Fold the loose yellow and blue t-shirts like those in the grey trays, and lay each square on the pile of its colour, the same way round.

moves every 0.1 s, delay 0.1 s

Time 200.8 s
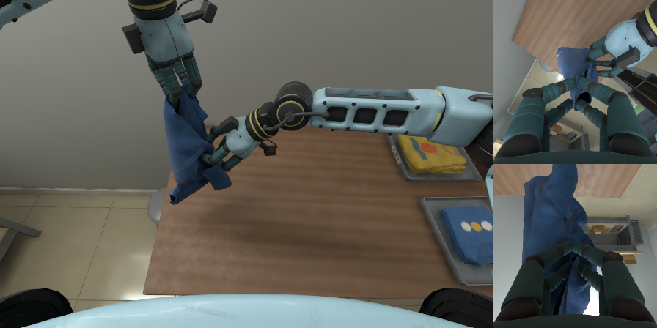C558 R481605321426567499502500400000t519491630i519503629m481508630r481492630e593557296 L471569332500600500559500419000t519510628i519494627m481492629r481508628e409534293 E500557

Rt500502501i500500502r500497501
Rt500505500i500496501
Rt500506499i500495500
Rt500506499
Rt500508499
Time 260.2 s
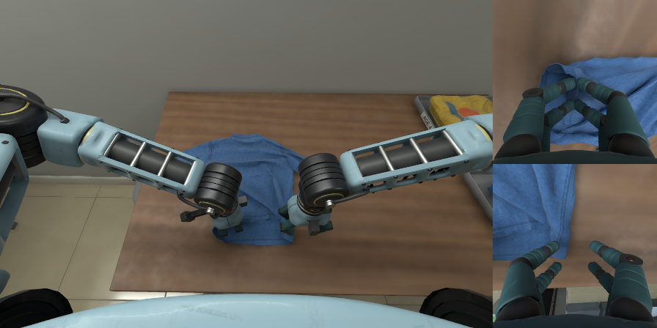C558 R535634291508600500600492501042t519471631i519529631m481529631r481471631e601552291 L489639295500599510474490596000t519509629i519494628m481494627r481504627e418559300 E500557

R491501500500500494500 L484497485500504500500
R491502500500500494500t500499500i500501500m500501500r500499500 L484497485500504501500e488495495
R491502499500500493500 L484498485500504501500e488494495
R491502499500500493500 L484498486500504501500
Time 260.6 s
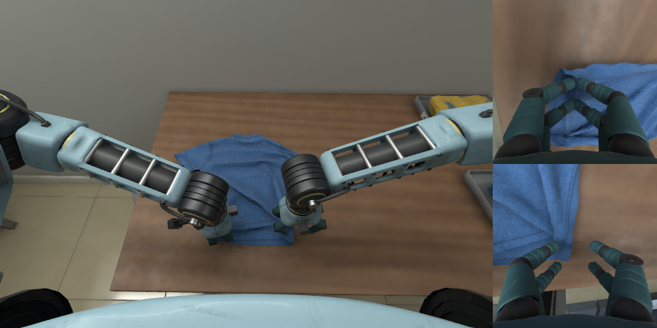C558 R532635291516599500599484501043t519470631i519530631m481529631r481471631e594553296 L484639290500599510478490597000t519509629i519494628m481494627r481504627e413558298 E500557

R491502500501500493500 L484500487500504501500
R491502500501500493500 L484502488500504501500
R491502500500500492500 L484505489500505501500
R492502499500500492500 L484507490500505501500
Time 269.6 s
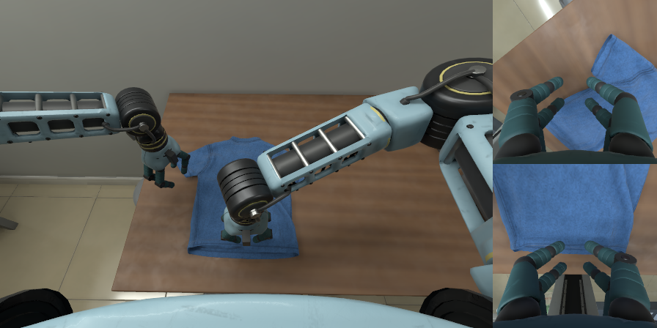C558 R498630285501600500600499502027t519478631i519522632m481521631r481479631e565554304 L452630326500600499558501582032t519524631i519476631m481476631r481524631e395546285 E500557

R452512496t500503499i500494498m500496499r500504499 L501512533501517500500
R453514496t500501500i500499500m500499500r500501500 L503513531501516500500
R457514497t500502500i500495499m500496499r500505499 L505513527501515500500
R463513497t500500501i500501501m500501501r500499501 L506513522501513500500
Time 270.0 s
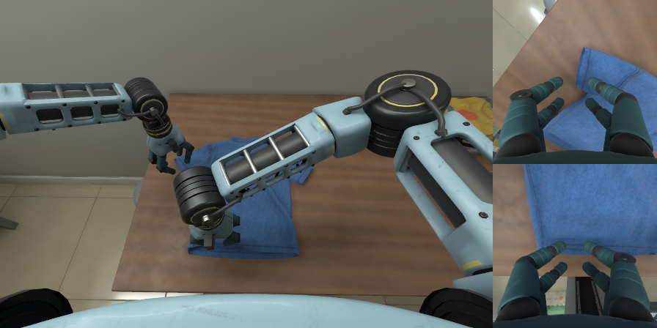C558 R481634284501600500600499502023t519480631i519519631m481519631r481481631e549559303 L452634338500600499573501569033t519525631i519476631m481475631r481524631e402550290 E500557

R471511497r500499500 L506510517501511500500
R479509498 L506508511501508500500
R487506499m500501500 L504505507
Ri500501500 L503503502501502501500
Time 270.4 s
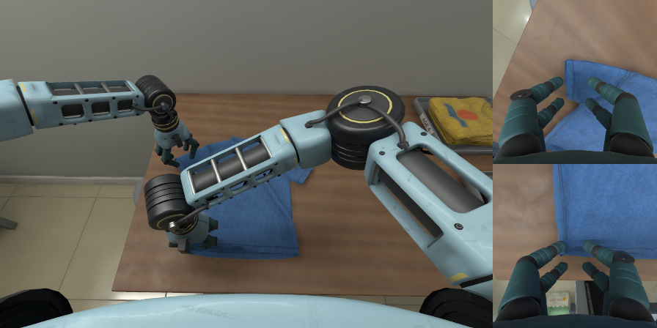C558 R471638283501600500600499502023t519480631i519519631m481520631r481480631e541562301 L454638344500600499581500559033t519525631i519476631m481475631r481524631e406552293 E500557

R498500499500500501500
L501499499
hold
hold
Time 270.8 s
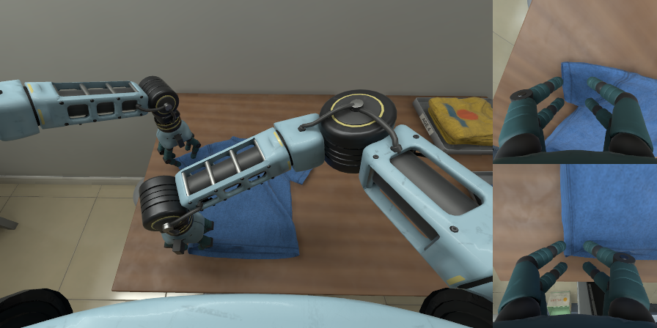C558 R470638283500600500600500502024t519480631i519520631m481520631r481480631e541562300 L454638344500600500581500558033t519525631i519476631m481475631r481524631e406552294 E500557

R501503501 L501503499
R501507502 L501507499
R502511503 L502511499
R502514503 L502512500501500499500
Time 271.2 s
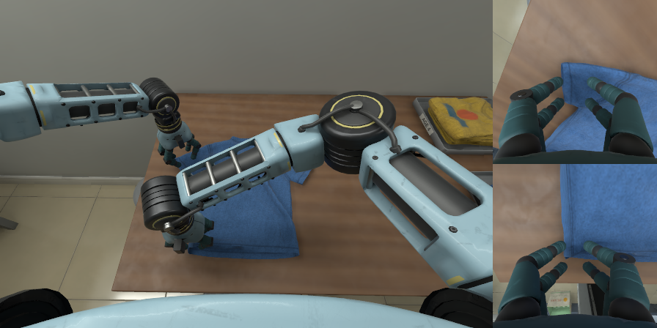C558 R470640284500600500600500502024t519480631i519520631m481520631r481480631e541563300 L454640344500600500581500558033t519525631i519476631m481475631r481524631e407553294 E500557

R501515504500500501500 L501514499
R501515504t500499500r500499500 L501514499
R501513504 L501512499
R501511503 L501510499
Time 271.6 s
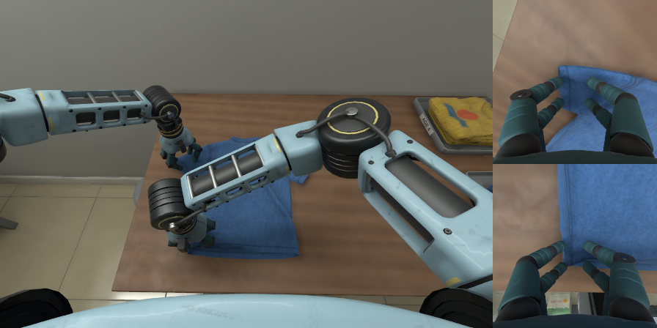C558 R470646286500600500600500502025t519479631i519520631m481520631r481480631e541566300 L454645345501600500581499558033t519525631i519476631m481475631r481524631e408556294 E500557

L501506499
R501503500
hold
hold
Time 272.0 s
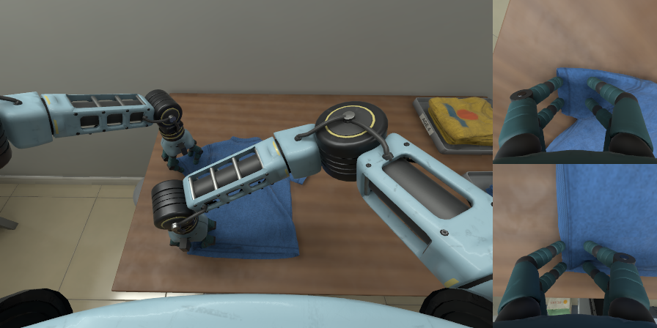C558 R470647286500600500600500502025t519479631i519520631m481520631r481479631e541566300 L454647345501600500581499558033t519525631i519476631m481475631r481524631e408556294 E500557

hold
hold
hold
hold
L502499499
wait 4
R501500499 L500500499
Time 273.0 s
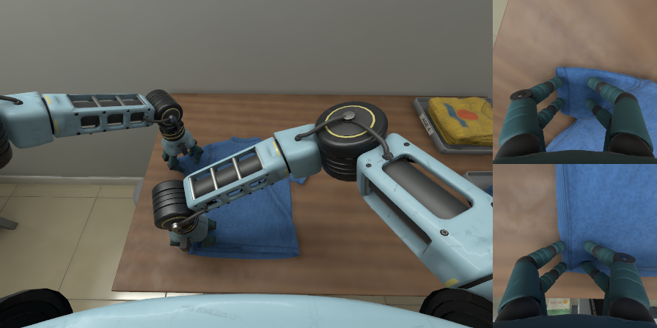C558 R470647286500600500600500502025t519479631i519520631m481520631r481479631e541566299 L455647345501600500581499558033t519525631i519476631m481475631r481524631e408556294 E500557

R501501499 L500501499
R501502499 L501502499
R501503499 L501503499
R501503499 L501503499
R501503499 L501503499
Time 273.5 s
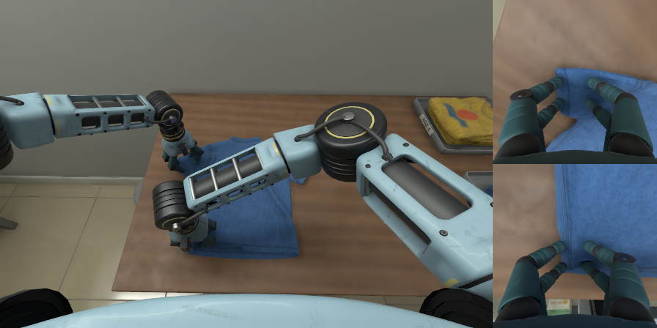C558 R470648286500600500600500502025t519479631i519520631m481520631r481479631e541567299 L454648345501600500581499558033t519525631i519476631m481475631r481524631e408557295 E500557

Ri500501500m500501500 L501503499r500501500
hold
L500502499
hold
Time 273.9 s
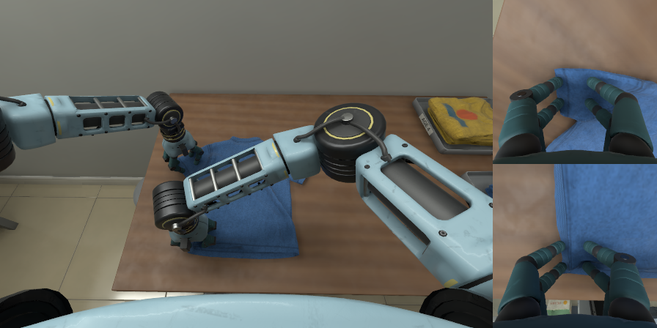C558 R470648287500600500600500502025t519479631i519520631m481520631r481480631e540567300 L454648345501600501581499558033t518525631i519475631m481475631r481525631e408557295 E500557

Lr500502500
Ri500502501m500502501
Li500499500
Rr500500501 Lr500502500
Lt499501500
Lm500499500
Rt500504499i500496499m500496499r500504499 Lt500496499i500505499m500506499r500495499
Rt500509497i500488496m500489496r500512496 Lt500489497i500516496m500516495r500484496
Rt500513495i500481493m500482493r500518493 Lt500483494i500525490m500526490r500474490
Rt500509497i500485495m500486495r500514495 Lt500483494i500524490m500525490r500475490
Rt500503500i500495499m500495499r500505499 Lt500492498i500511496m500511496r500488496
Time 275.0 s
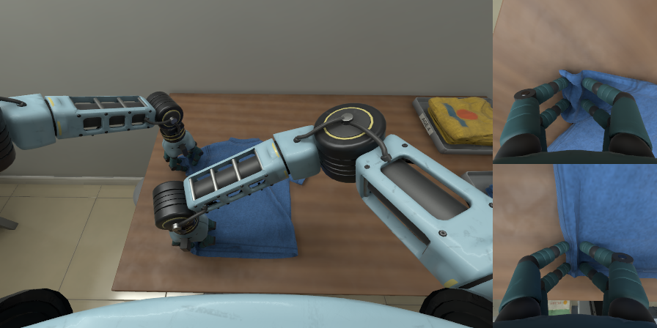C558 R470649286500600500600500502003t519489628i519508627m481509627r481491628e540567299 L454649345501600500581499558004t518512627i519492626m481492626r481509626e408557295 E500557

R501500498t500499502i500502502m500500502r500500501 L501500498t500499501i500501501m500504500r500496500
R501501499i500503502m500501502r500499501 L501501499t500501502i500498502m500500501r500499501
R501502499t500499501i500503502m500502502r500498501 Li500497503m500499502r500501502
Ri500503502r500498501 L501502499t500502502i500496503m500498502r500502502
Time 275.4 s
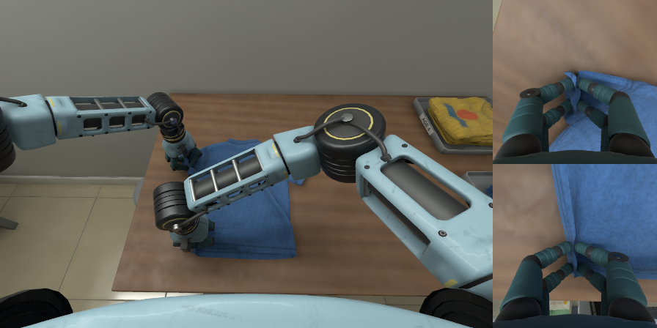C558 R470649286500600500600500502003t519489629i519508628m481509628r481490629e540567299 L454649345501600501581499558003t518511628i519492627m481491628r481510628e408558295 E500557

Rt500499501i500503502m500503502 Li500496502m500498502r500503502
Ri500504502r500498502 Lt500503502i500497502m500498501r500504502
R501503500t500499501m500503502
Ri500504502m500504502r500497502 L500502499t500503502i500497502m500497502r500504502
R501503500t500497501i500506502m500505502r500495502 Lt500506502i500494502m500494502r500506502
R501502500t500495501i500508502m500507502r500494502 Lt500508502i500492502m500491502r500509502
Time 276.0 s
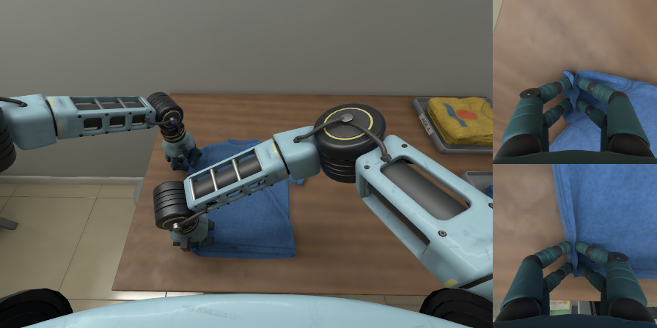C558 R470649287500600500600500502006t519488631i519510629m481510629r481489630e540567300 L454649345501600501581499558008t518512630i519488630m481488630r481512629e408558295 E500557

Rm500507502r500493501 L501502499t500509501i500491501m500491501r500509501
Rt500495500i500508502m500508502r500493501 Lt500508501i500491501m500491501r500509501
Ri500507502m500508502r500493501 Lt500507501i500492501m500492501r500508501
Rt500497500i500508502m500508502r500494501 L500502499t501506501
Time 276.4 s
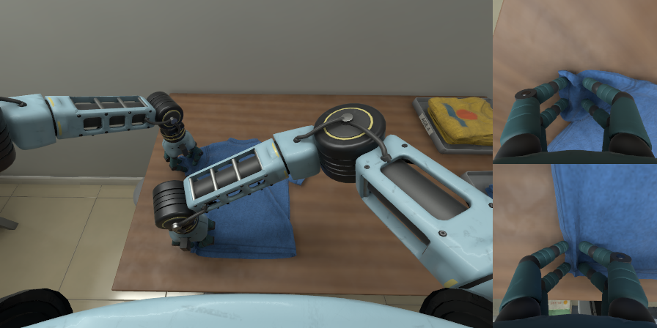C558 R470649287500600500600500502016t519482631i519514630m481514630r481484630e540567300 L455648345501600501581499558023t518520630i519481631m481481631r481520630e408557295 E500557

R502502499t500499500r500495501 Li500495501m500495501r500505502
Rt500504499i500498500m500497500r500504499 Lt500497499i500506498m500506498r500495499
Rt500512496i500484494m500484494r500517494 Lt500485495i500523491m500523491r500478492
Rt500519492i500472486m500473486r500529486 L501501499t500475489i500536481m500536481r500464481
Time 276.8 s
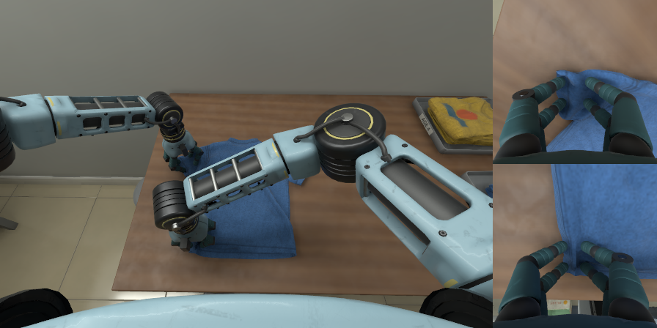C558 R470649287500600500600500502011t519486630i519513629m481512629r481486630e540567300 L454649345501600501581499558017t519518629i519485629m481485629r481516629e408557295 E500557

Rt500519491i500471484m500471484r500529484 L500501499t500476488i500534479m500534479r500465479
Rt500514494i500479489m500478488r500522488 Lt500483492i500524486m500526484r500473484
R501501499t500511495i500482491m500481490r500519490 L501500499t500485494i500521489m500523487r500477487
Rt500510496i500485493m500484492r500517492 L501501499t500487495i500518491m500520490r500480489
R501502499t500508497i500488494m500486494r500514494 Lt500489496i500515492m500518491r500482491
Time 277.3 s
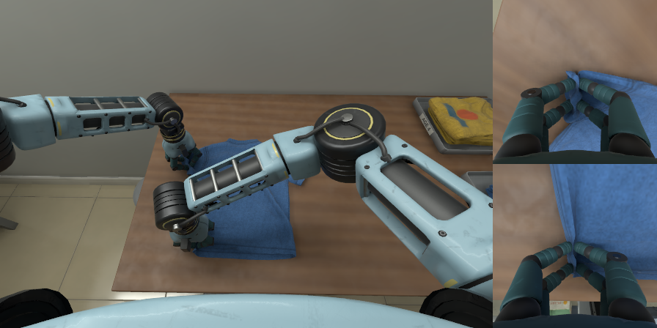C558 R470649286500600500600500502000t519490629i519506628m481508628r481491628e540567299 L454649345501600501581499558001t519511628i519494627m481492627r481509628e408558295 E500557

Rt500507498i500490496m500489496r500512496 L501502499t500492497i500511495m500513494r500487494
Rt500505499i500492497m500491497r500510497 Lt500495499i500506498m500508497r500491497
Rt500504499i500494498m500493497r500508497 Lt500498500i500502500m500504499r500495499
R501503499t500502500i500496499m500495499r500505499 Lt500500501i500500501m500502500r500498500
Rt500504498i500494497m500492497r500508497 Lt500495499i500506498m500508497r500492497
Lt500493498i500511496m500512495r500489495
R501502499t500510496i500486493m500485493r500515493 Lt500487494i500520489m500522489r500479489
Rt500516492i500478487m500476486r500524486 L500502499t500482491i500526483m500528483r500473483
Rt500521488i500470479m500469478r500531478 Lt500479488i500530479m500531479r500469479
Rt500522487i500469478m500467477r500533477 Lm500531478r500468478
Ri500468477m500467476r500533476 Lt500478488m500532478
Li500530478
hold
Lm500532477r500468477
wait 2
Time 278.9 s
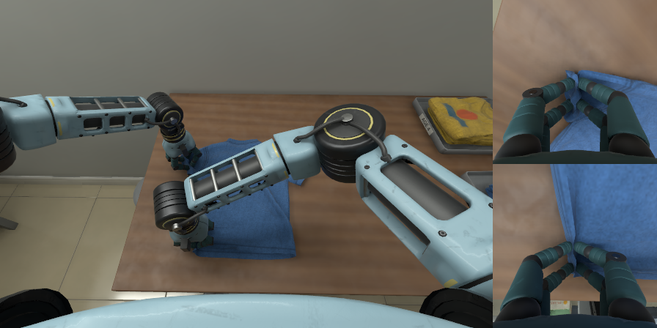C558 R470649287500600500600500502000t519490629i519506628m481508629r481492629e540567300 L454649345501600501581499558000t519510629i519493628m481493628r481509629e408558295 E500557

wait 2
L501499499
R501501499 L501496499499500501500
R501499499500500501500 L501492499499501501500
R501497499500501502500 L502488499500502502500
R502495499 L504484498500503502500
R502493499500501502500 L506482498500503503500
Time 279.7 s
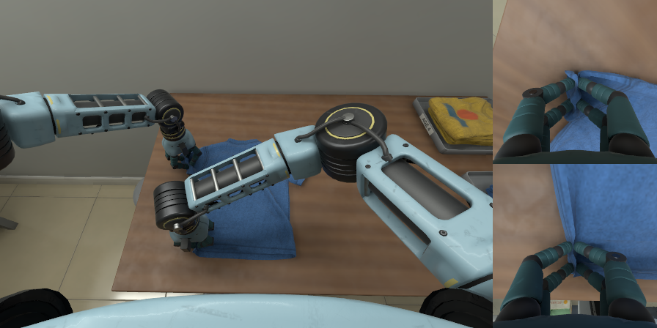C558 R470648286498600500600502501000t519490629i519506628m481508629r481492629e542567300 L455646345499600500582501557000t519510629i519493628m481493628r481509629e408556295 E500557

R503492499500500503500t500523487 L508480499500505503500
R504492499500500504500 L510479499500508503500
R506492500500500504500 L514478499500511504500
R507492499500500504500 L518479498500512504500
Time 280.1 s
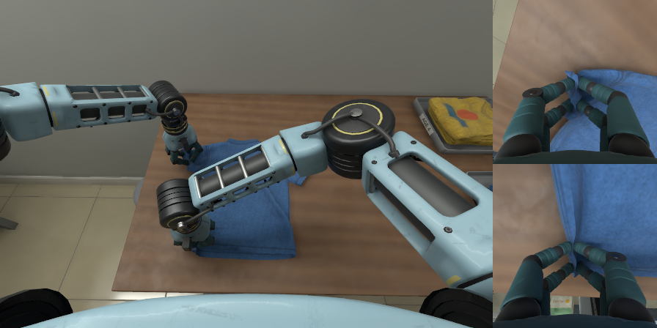C558 R471646286495600500600505501000t519490629i519506628m481508629r481492629e545566301 L457639345496600500586503551000t519510629i519493628m481493628r481509629e410552296 E500557

R507492499500500504500 L520480498500514504500
R507493499500500505500 L521482498500515504500
R507494499500500505500 L521485498500516504500
R508495499500500504500 L521487499500516504500
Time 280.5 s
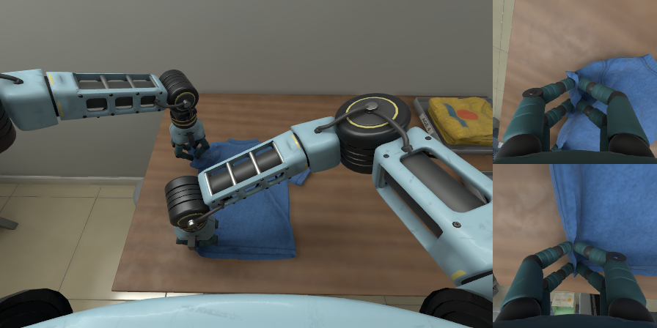C558 R473643286490599500599510501000t519490629i519506628m481508629r481492629e550564302 L464633344491600502593508536000t519510629i519493628m481493628r481509629e414549298 E500557

R508496499500500504500 L521490499500515504500
R508497499500500504500 L522491499500515504500
R508497499500500504500 L521493498499515504500
R508497499500500504500 L521494498499516504500
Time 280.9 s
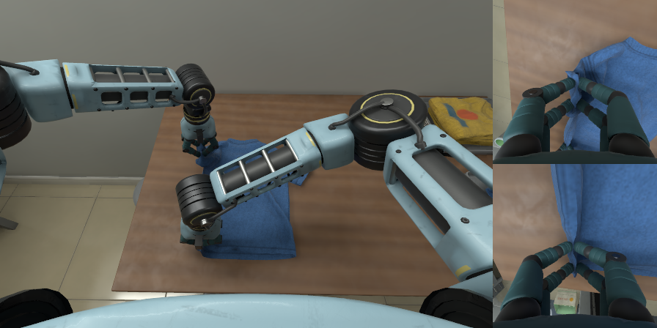C558 R475642286485599500599515501000t519490629i519506628m481508629r481492629e555564303 L471629344487599503598512518000t519510629i519493628m481493628r481509629e421548301 E500557

R507498499500500504500 L521495498499516505500
R507499499500500504500 L521497498499516505500
R507500498500500504500 L521499499499516504500
R507500499500500505500 L521500499499516504500
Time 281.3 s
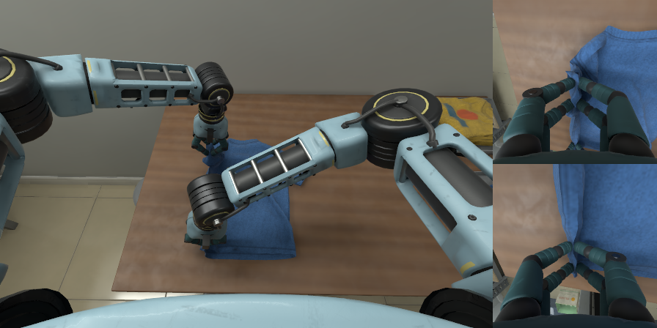C558 R477641286480598500598520501000t519490629i519506628m481508629r481492629e559564303 L478628344482598505598518499000t519510629i519493628m481493628r481509628e428548303 E500557

R507500499500500505500 L521500499499515504500i500531478
R507499499500500505500 L521501498499515505500
R508500499500500505500 L520502498499515505500
R507500499500500505500 L520504498498516505500
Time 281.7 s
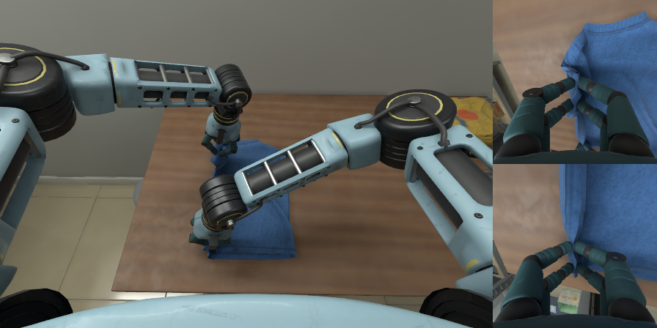C558 R479641286474597500597526501000t519490629i519506628m481508629r481492629e564564303 L485628344478597507595523480000t519510629i519493628m481493628r481509628e436549304 E500557

R507501499500500505500 L520505498498515505500
R507502499500500505500 L520508498498515506500
R507503499500500506500 L520510498498515507500
R507504499500500506500 L520512498497515507500
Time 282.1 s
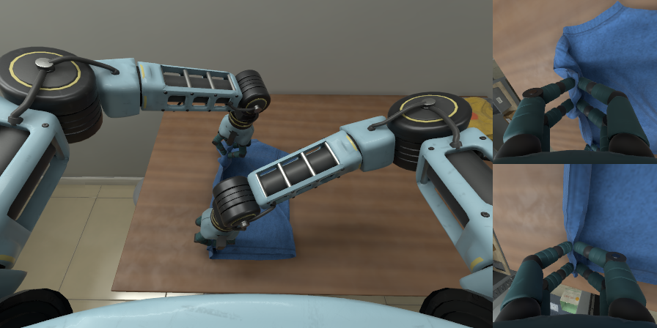C558 R482642286468595500595532501000t519490629i519506628m481508629r481492629e570565302 L491631344473596509588529463000t519510629i519493628m481493628r481509628e445551304 E500557

R507504499500500507500 L520514498497514507500
R506505499500500507500 L518516499498512507500
R505505499500500507500 L514517499498509507500
R504505499500500507500 L510516499499507506500
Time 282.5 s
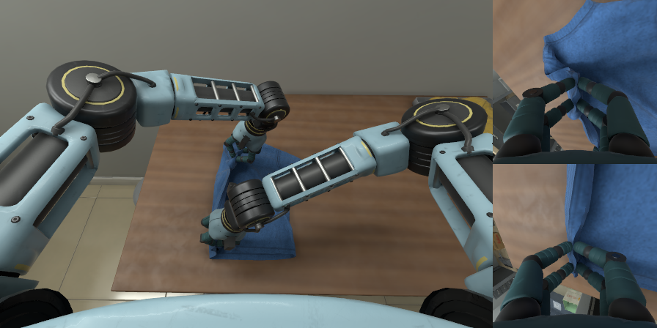C558 R484643286461592500592539501000t519490629i519506628m481508629r481491629e576567301 L498636344466593510578534448000t519509629i519493628m481493628r481509628e456556303 E500557

R502504499500500506500 L506515499499505505500
R501504499500500505500 L504513499499504504500
R500504499500500504500 L502511498500503503500
R500503499500500504500 L501508498500502503500
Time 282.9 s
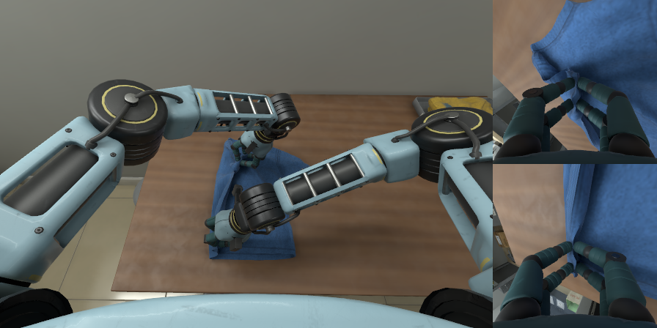C558 R484645286454589500589546501000t519490629i519506628m481507629r481491629e580569299 L500641344460591511573538443000t519509629i519493628m481493628r481509628e462560301 E500557

L500505499
L500502499
hold
hold
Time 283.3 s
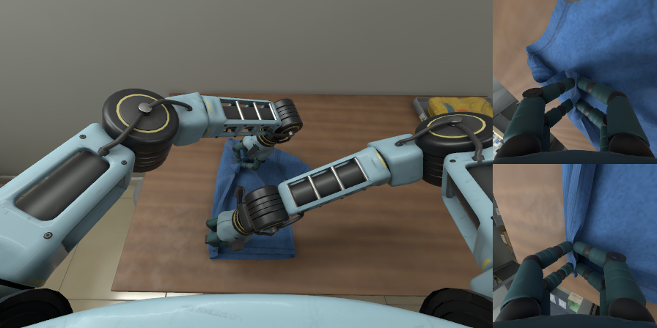C558 R484645286452588499588548501000t519490629i519506628m481507629r481491629e581570299 L500643344459590511571540442000t519509629i519493628m481493628r481509628e464562300 E500557

hold
hold
L498500499
R499500499 L497500499
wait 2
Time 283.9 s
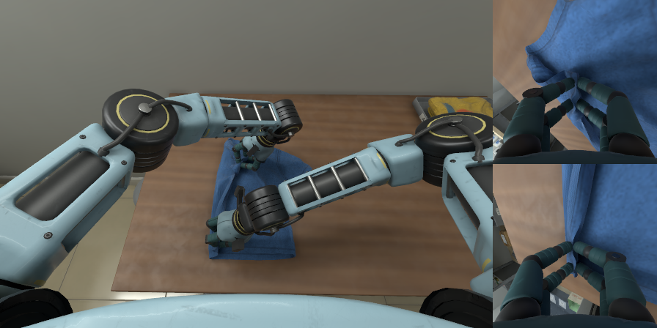C558 R484645286452588499588548501000t519490629i519506628m481507629r481491629e581570299 L500643344459590511571540442000t519509629i519493628m481493628r481509628e463562300 E500557

hold
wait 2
R499499499500500498500t500522488i500471480m500469479r500532478 L499499499500500499500
R499498499500500497500t500521489i500472481m500470480r500531479 L498499500499500498500i500530478m500531478r500468478
R498498499500500494500t500515492i500479487m500478487r500523486 L496499501499500496500t499485492i500523486m500523485r500476485
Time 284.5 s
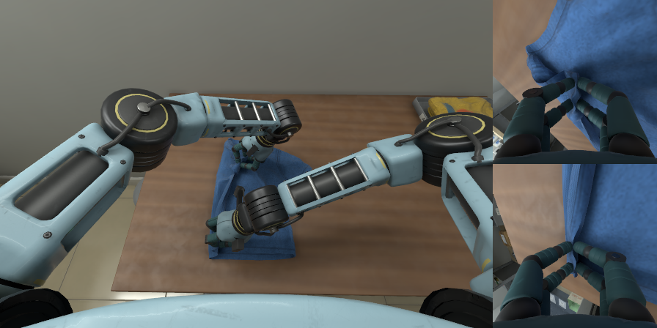C558 R484645286453588499588547501000t519490629i519506628m481507629r481491629e580570299 L500643344459591511571539442000t519509629i519493628m481493628r481509628e463561300 E500557

R498497498500500492500t500502499i500498498m500496498r500505497 L495499502498500494500t499499499i500503498m500504497r500495497
R498498499500499491500t500491501i500513502m500511502r500490501 L495499502499500493500t499510502i500488502m500489502r500510502
R499498499500499490500t500490502i500514503m500513503r500489502 L497498501499500492500t500511503i500486503m500486503r500512503
R499499498500500489500t500487502i500518503m500517502r500484502e478489507 L498499500499500491500t500514502i500482503m500482503r500517503
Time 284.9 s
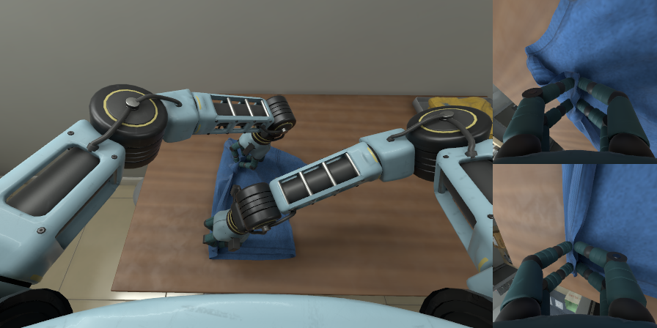C558 R484645286461592499592539501008t519486630i519511629m481511629r481488629e575568301 L499643345465593510574534441009t518514629i519489629m481489629r481512629e458560302 E500557

R499499498501500488500t500493501i500510502m500510501r500491501 L498499499499500491500t500507501i500489502m500489502r500510502
R498499498501500488500t500495500i500507500m500506500r500494500 L499499499499501491500t500505500r500506500
R498499498500500489500t500496500i500505500m500504500r500495500 L499499498500501492500t500504500i500495500m500496500r500504500
R499499499500500489500 L499500499500501492500
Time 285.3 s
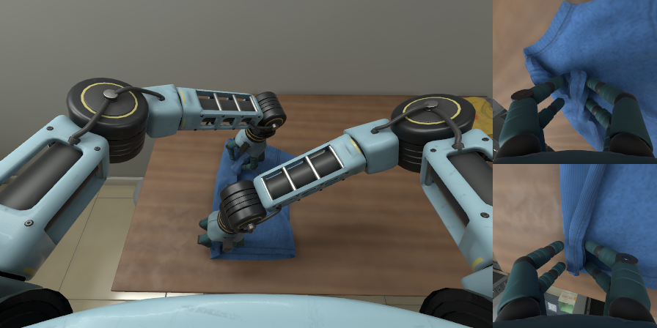C558 R484645286474597500596526501032t519476631i519524631m481524631r481476631e567564303 L499643345475597509577525441032t519524631i519476631m481476631r481524631e452559303 E500557

R499499498500500489500t500496500i500504500m500504500r500496500 L499500499500500491500t500504500i500495500m500495500r500505500
R499500498500500488500r500497500 L499500499499500491500m500497500
R499500498500500489500t500496500i500504500m500504500r500496500 L499500499499500491500t500504500i500496500m500496500r500505500
R499500499501500489500 L499500499499500492500r500503500
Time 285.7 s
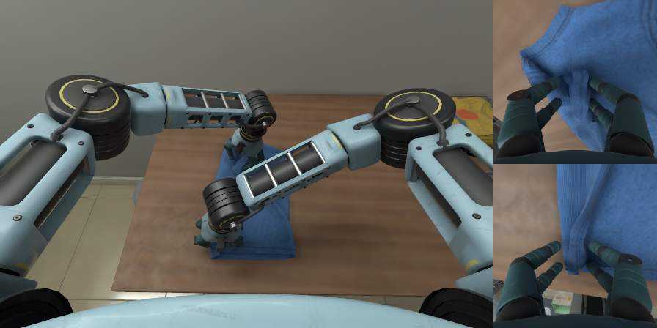C558 R484645285487599499599513501040t519472631i519528631m481528631r481472631e559563303 L499643345485599508578517440041t519529631i519471631m481471631r481529631e446559304 E500557

R499499499501500491500i500503500m500503500r500497500 L499500499500500493500t500503500i500497500m500497500r500503500
R499499499501500492500t500499500 L500500499500500494500
R500499498500500494500t500499500 L499500499500500496500
R500500499
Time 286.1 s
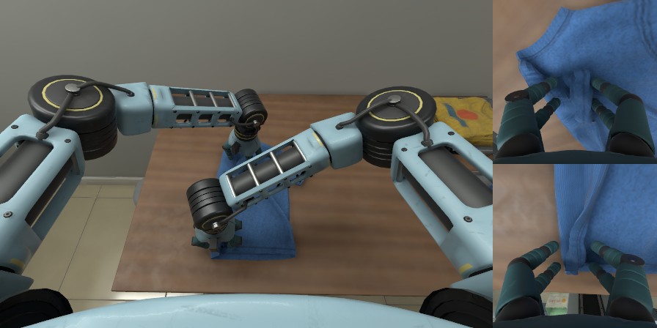C558 R484645285498600500600502501045t519470631i519531631m481530631r481469631e554563303 L499643345494599508579510440047t519532631i519469631m481469631r481532631e442559304 E500557

hold
hold
hold
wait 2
L501500499
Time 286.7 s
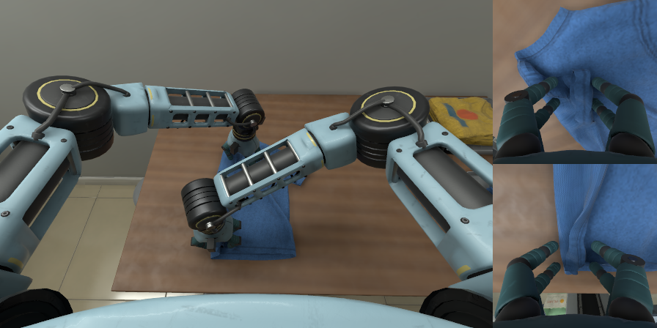C558 R484645285500600500600500501046t519469631i519531631m481531631r481469631e553563303 L499644345495600508580509440047t519532631i519468631m481468631r481532631e441559304 E500557

R501500499
hold
L501499498
hold
hold
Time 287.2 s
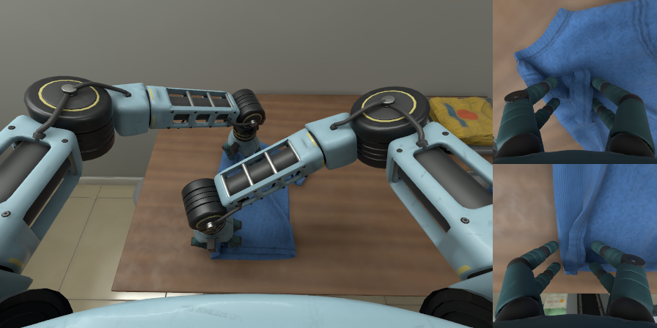C558 R484645285500600500600500501046t519469631i519531631m481531631r481469631e553563303 L499644345495600508580509440047t519532631i519468631m481468631r481532631e441559304 E500557

hold
R503499499 L501500498500500499500
R506499498 L503500497500500498500
R509500497 L506501494500501497500
R512500496 L509502492500501496500
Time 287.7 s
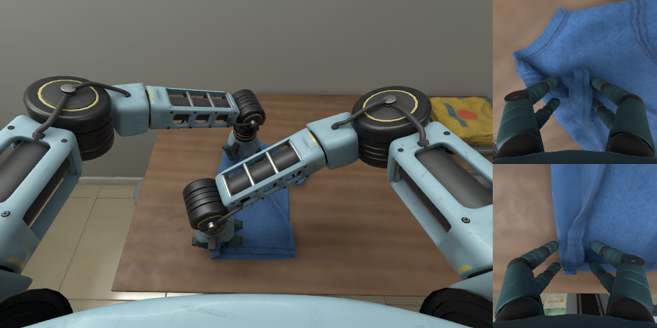C558 R486645285500600500600500501046t519469631i519531631m481531631r481469631e555563303 L500644344496600508580508440047t519532631i519468631m481468631r481532631e441559304 E500557

R515501496 L512502490500501496500
R517501497501499500500 L514502488500500496500
R517501497 L516501487500500497500e506499500
R518501497500500500500 L516501487500500497500
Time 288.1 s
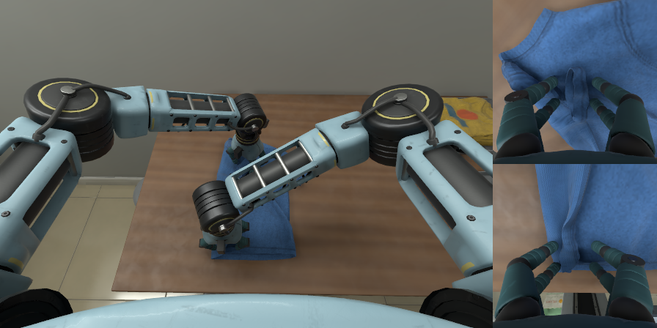C558 R491645284500600500600500502046t519469631i519531631m481531631r481469631e559562304 L504645341501600508580504440047t519532631i519468631m481468631r481532631e441560304 E500557

R518500498 L516500487
R518500499 L516500487500500498500
R519500499 L517499486
R519500499 L517499486
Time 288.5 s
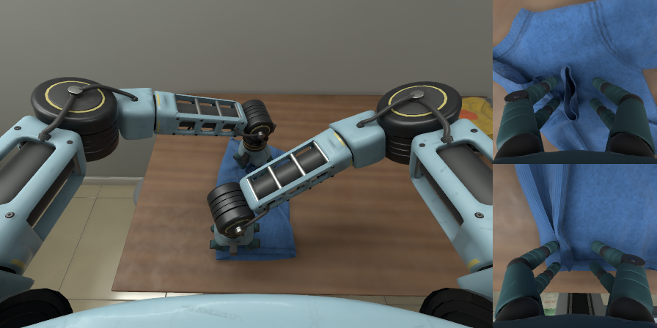C558 R497645284500600500600500502046t519469631i519531631m481531631r481469631e565561304 L509645337503600508580502440047t519532631i519468631m481468631r481532631e444560304 E500557

R518500499 L516499487
R517499499 L514499488
R515496499 L511495490500499500500
R513491500 L509491491500498500500
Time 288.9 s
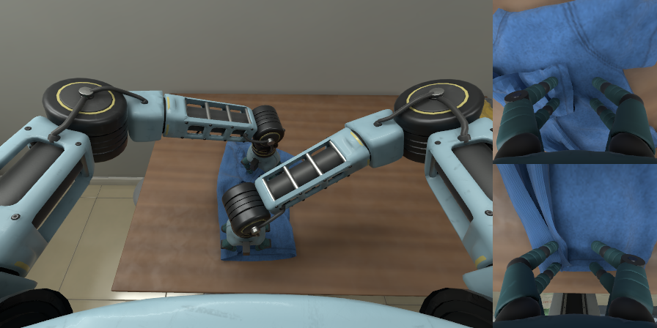C558 R503645284499600500600501501046t519469631i519531631m481531631r481469631e570560303 L515645333503600508580502440047t519532631i519468631m481468631r481532631e447560304 E500557

R510487500 L507487493
R508485499 L505485495500498500500
R505486499 L503486496
R503489499 L502488498
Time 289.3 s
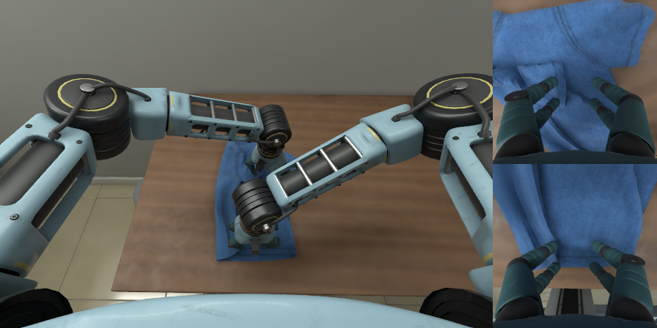C558 R506641284500600500600500501046t519469631i519531631m481531631r481469631e574556303 L517641331503600508581502441047t519532631i519468631m481468631r481532631e448557304 E500557

R501493499 L500492499500499500500
hold
hold
hold
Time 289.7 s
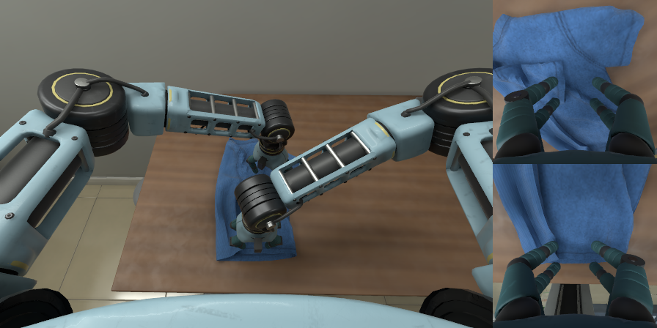C558 R507639284500600500600500501046t519469631i519531631m481531631r481469631e575555303 L518638330503600508582502442047t519532631i519468631m481468631r481532631e448556304 E500557

R506498499 L497498497500499500500
R514495499500501500500t500501500i500499500m500498500r500501500 L493496496499498500500t500499500i500502500m500502500r500498500
R525492500500502500500m500499500 L488493494498497500500t500495499i500507499m500507499r500493499
R533490501500503500500 L484490492497496501500t500499500i500501500m500501500r500499500
